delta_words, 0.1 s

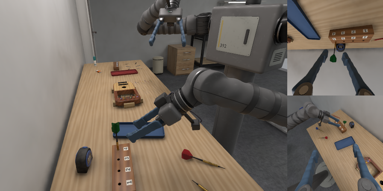R 99 115 754, -16 75 -65, -97 0 24, 124. L -29 331 437, -73 66 18, -24 0 -97, 52. Camera 478, -1 43 90, 100 2 0

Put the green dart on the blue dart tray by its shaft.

L left 11 down 7 away 3
